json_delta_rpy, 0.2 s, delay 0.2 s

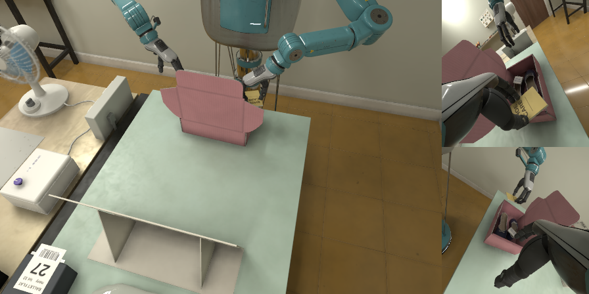R 432 -193 162, 1 0 -100, 34 94 0, 93, tips 15 -6 124, 21 99 125, 4 104 125. L 439 119 133, 0 0 -100, -43 90 0, 38, tips 14 -18 124, 21 -70 125, 4 -73 125. Base. Camera 1236 275 850, -60 -21 -78, -30 95 -3

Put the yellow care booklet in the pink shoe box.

{"right": {"position": {"x": 6.6, "y": 14.3, "z": 16.8}, "rotation": {"roll": -1.2, "pitch": -3.7, "yaw": 8.7}, "grip": 0.55, "thumb": {"thumb_x": 0.1, "thumb_y": 8.7, "thumb_z": 0.3}, "index": {"index_x": 0.0, "index_y": -8.4, "index_z": 0.2}, "middle": {"middle_x": 0.0, "middle_y": -8.7, "middle_z": 0.0}}, "left": {"position": {"x": 16.3, "y": -37.6, "z": -23.8}, "rotation": {"roll": -0.1, "pitch": -0.4, "yaw": -3.8}, "grip": 0.25}}
